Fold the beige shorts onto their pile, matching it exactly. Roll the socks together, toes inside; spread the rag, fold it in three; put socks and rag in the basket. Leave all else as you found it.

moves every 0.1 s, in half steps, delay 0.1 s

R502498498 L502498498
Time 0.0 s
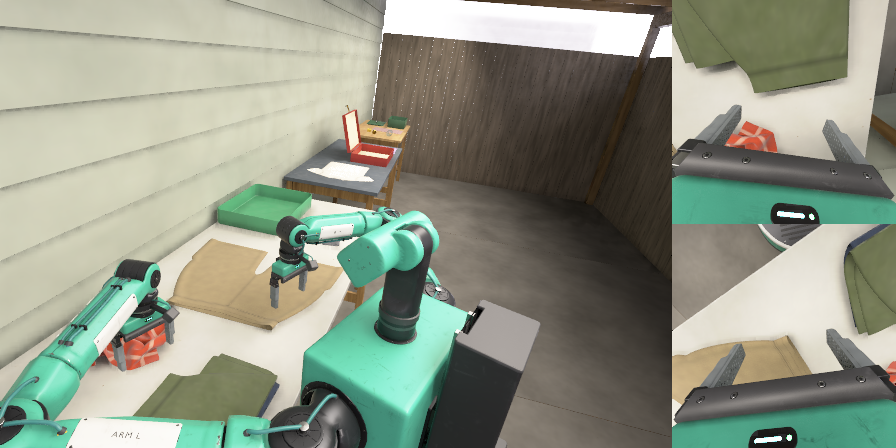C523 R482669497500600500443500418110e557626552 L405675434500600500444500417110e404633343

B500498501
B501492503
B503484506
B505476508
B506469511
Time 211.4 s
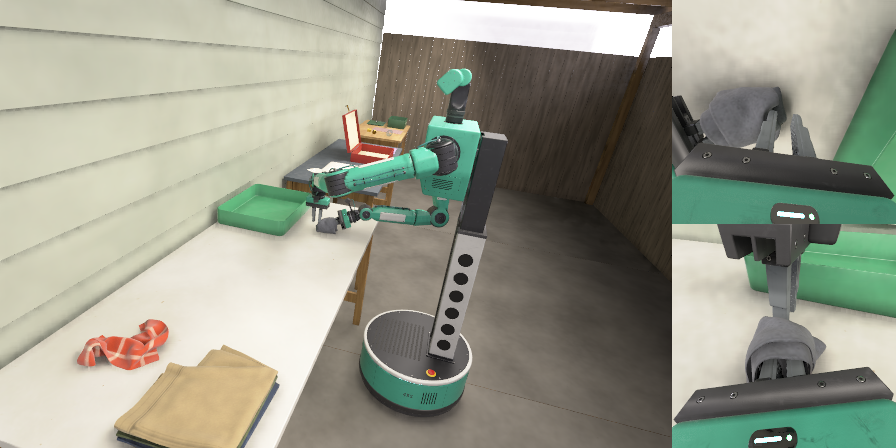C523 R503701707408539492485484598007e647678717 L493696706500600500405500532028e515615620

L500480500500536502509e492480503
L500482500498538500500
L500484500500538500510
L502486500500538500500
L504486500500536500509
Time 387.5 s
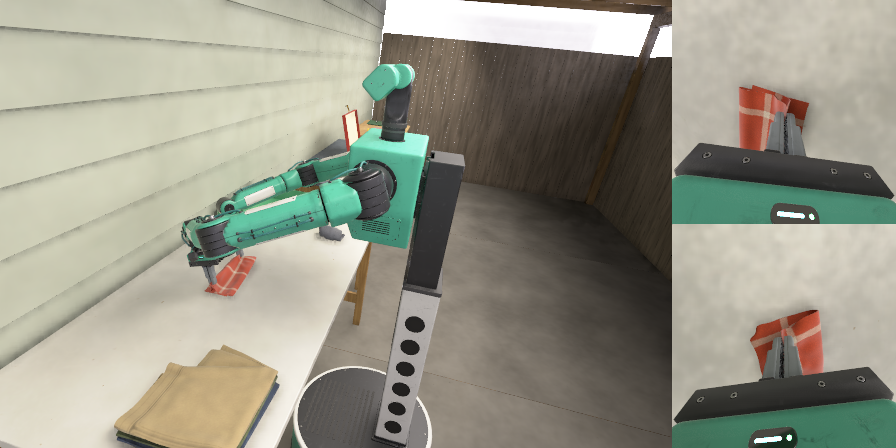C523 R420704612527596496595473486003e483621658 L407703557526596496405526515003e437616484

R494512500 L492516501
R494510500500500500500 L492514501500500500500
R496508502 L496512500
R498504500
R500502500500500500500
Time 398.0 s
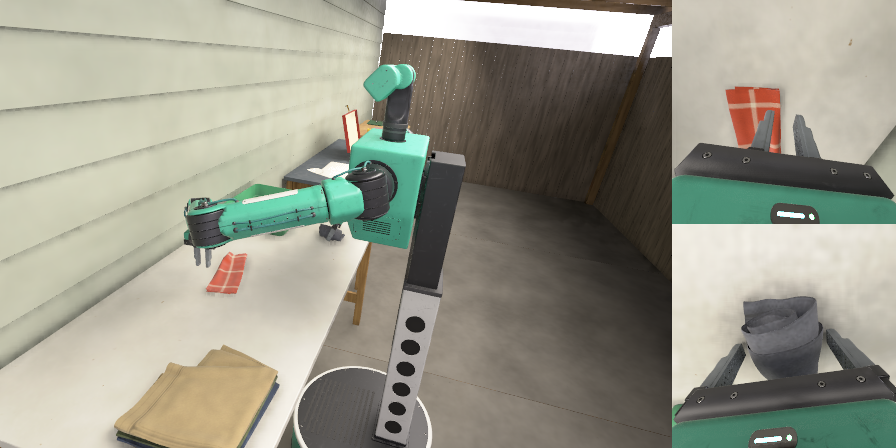C523 R512708693467594508480502402094e585582709 L400683555500600500401500515027e435604473

hold
R500500498500500500485
hold
hold
hold
R502498498502500500490
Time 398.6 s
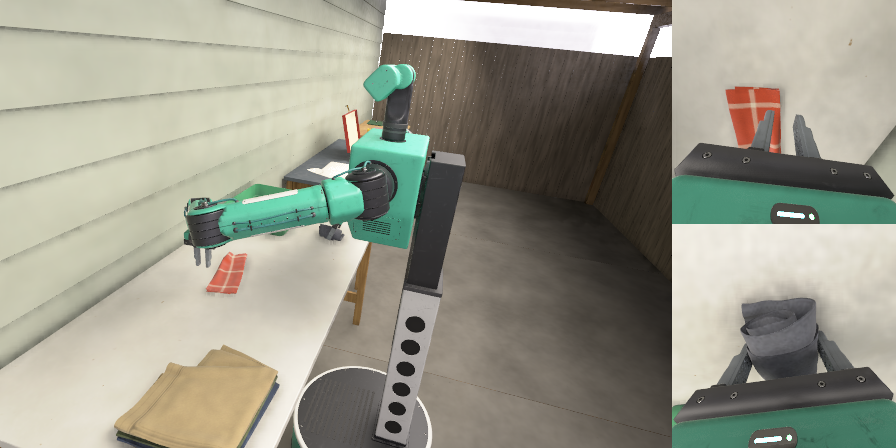C523 R512708693467594508480501402080e585583709 L400683555500600500401500515027e435604473

R502498498502500500490
R502498498500500500496
R502498498
hold
hold
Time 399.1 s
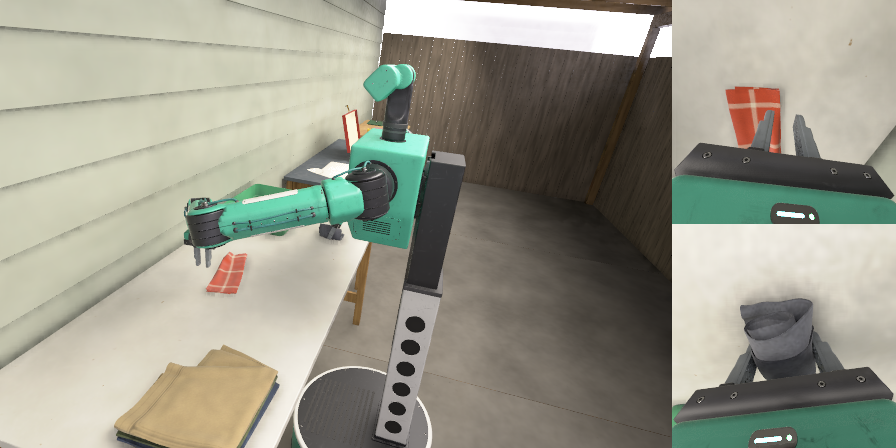C523 R512708693467594508480502402066e585583709 L400683555500600500401500515027e435604473

R502498498500500500490
R502498498500500500490
R502498498500500500496
hold
hold
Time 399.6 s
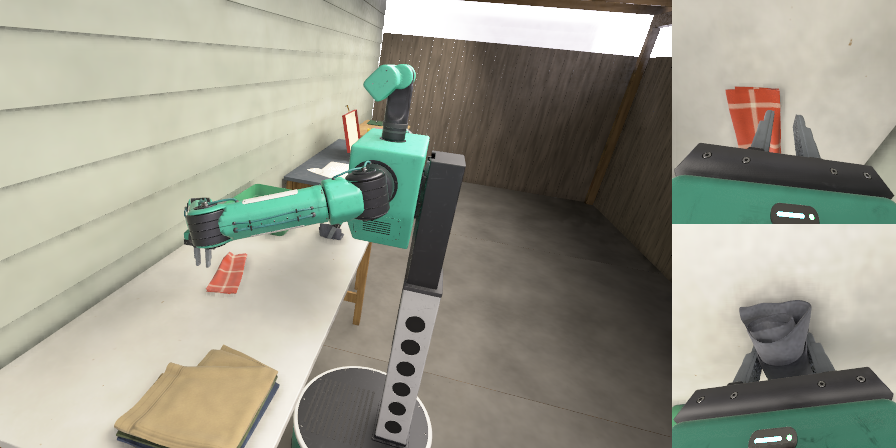C523 R512708693467594508480502402052e585583709 L400683555500600500401500515027e435604473

hold
hold
hold
R502498498500500500490
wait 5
R500494498
R500486498
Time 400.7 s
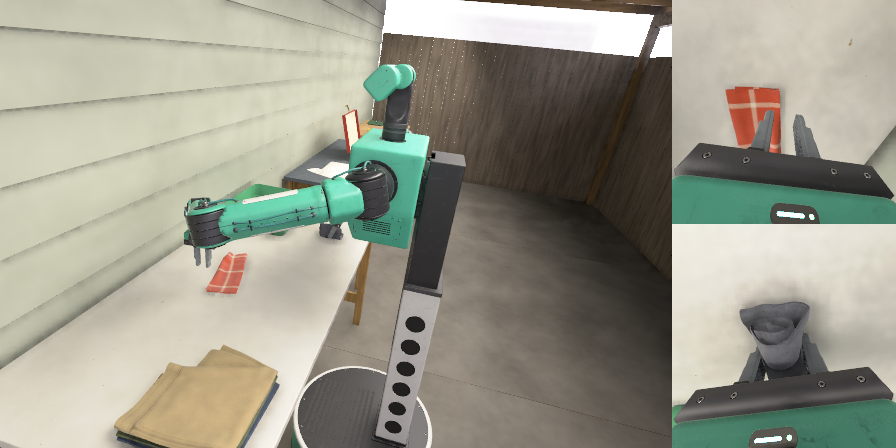C523 R512708693467594508480501402042e585582709 L400683555500600500401500515027e435604473

R500480498502502502500
R500476498
R498472498
R496468500
R494468500
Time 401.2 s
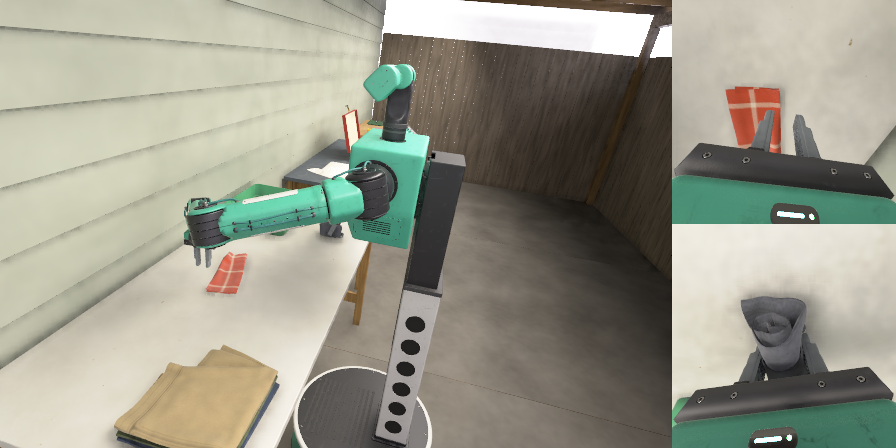C523 R512702693467594509479502402042e589579708 L400683555500600500401500515027e435604473

R496468502
R494466502
R494468502
R494470502
R496474502
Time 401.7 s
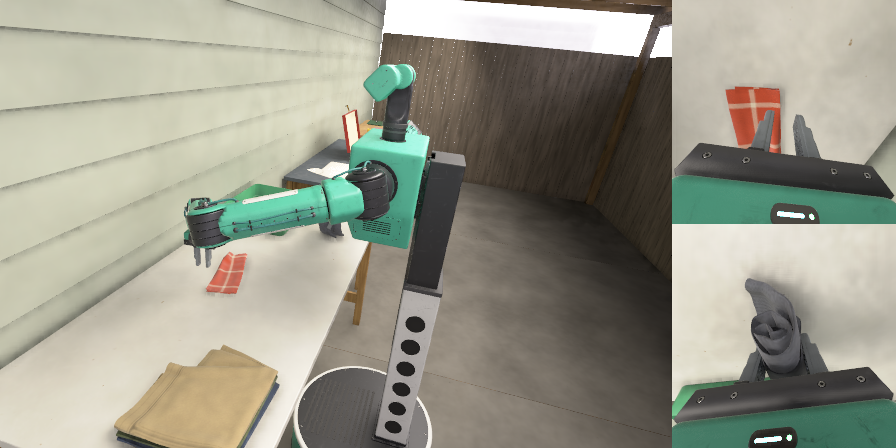C523 R510694694467594509479502402042e592576706 L400683555500600500401500515027e435604473

R496478502
R498482502
R500490500
hold
hold
